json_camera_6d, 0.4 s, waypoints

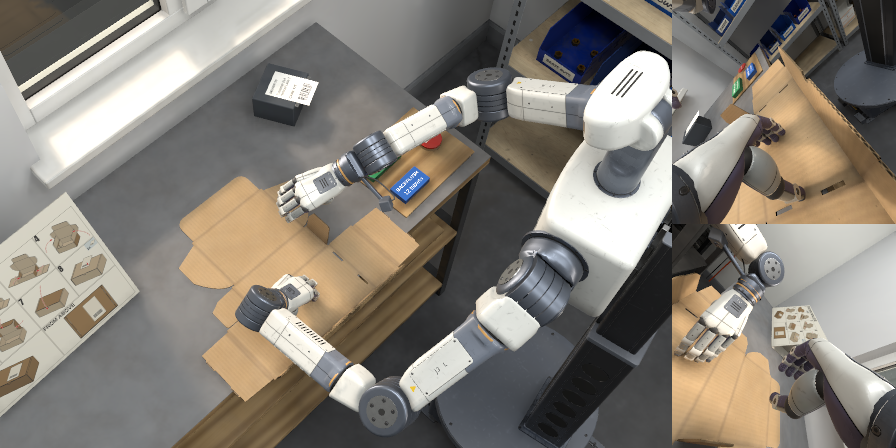R -80 -25 1808, -45 35 82, -75 35 -56, 34, tips 15 22 124, 21 71 125, 4 71 125, -12 72 121, -27 73 109. L -88 191 1869, -9 42 90, -69 63 -36, 83, tips 15 2 125, 21 -98 125, 4 -94 125, -12 -96 122, -27 -95 107. Base. Camera 2538, 1 -49 -87
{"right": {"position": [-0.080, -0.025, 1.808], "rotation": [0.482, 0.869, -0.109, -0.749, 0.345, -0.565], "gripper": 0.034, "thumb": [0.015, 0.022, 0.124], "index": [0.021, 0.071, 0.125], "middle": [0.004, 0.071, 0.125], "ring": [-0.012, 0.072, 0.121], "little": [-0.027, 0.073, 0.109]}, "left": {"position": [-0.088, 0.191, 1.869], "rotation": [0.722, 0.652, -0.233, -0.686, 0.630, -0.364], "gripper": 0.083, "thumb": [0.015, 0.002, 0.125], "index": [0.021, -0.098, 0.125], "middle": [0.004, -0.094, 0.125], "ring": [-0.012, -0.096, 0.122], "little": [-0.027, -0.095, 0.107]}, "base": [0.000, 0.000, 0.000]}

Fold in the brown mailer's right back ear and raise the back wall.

{"right": {"position": [-0.055, -0.043, 1.825], "rotation": [0.600, 0.769, -0.220, -0.764, 0.469, -0.442], "gripper": 0.034, "thumb": [0.015, 0.022, 0.124], "index": [0.021, 0.071, 0.125], "middle": [0.004, 0.071, 0.125], "ring": [-0.012, 0.072, 0.121], "little": [-0.027, 0.073, 0.109]}, "left": {"position": [-0.087, 0.198, 1.879], "rotation": [0.723, 0.649, -0.237, -0.685, 0.631, -0.364], "gripper": 0.068, "thumb": [0.016, -0.005, 0.126], "index": [0.021, -0.092, 0.126], "middle": [0.004, -0.094, 0.126], "ring": [-0.013, -0.096, 0.122], "little": [-0.028, -0.097, 0.107]}, "base": [0.000, 0.000, 0.000]}
